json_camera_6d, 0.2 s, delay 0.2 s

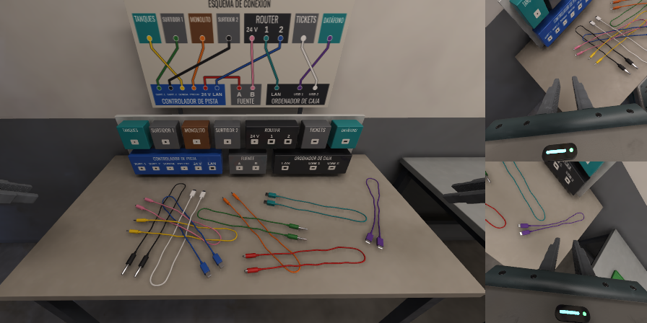R 542 80 514, -3 27 96, 77 -61 19, 30. L -543 81 508, 26 28 92, 78 51 -37, 30. Base. Head 0 36. Camera 590, 0 -81 -59
{"right": {"position": [0.542, 0.080, 0.514], "rotation": [-0.636, -0.748, 0.190, 0.771, -0.607, 0.191], "gripper": 0.030}, "left": {"position": [-0.543, 0.081, 0.508], "rotation": [0.571, -0.817, 0.081, 0.777, 0.507, -0.373], "gripper": 0.030}, "base": [0.000, 0.000, 0.000], "head": [-0.002, 0.628]}

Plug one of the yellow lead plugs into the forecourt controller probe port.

{"right": {"position": [0.544, 0.079, 0.515], "rotation": [-0.531, -0.817, 0.224, 0.838, -0.467, 0.284], "gripper": 0.030}, "left": {"position": [-0.553, 0.085, 0.507], "rotation": [0.500, -0.850, 0.167, 0.811, 0.392, -0.433], "gripper": 0.030}, "base": [0.000, 0.000, 0.000], "head": [-0.003, 0.628]}
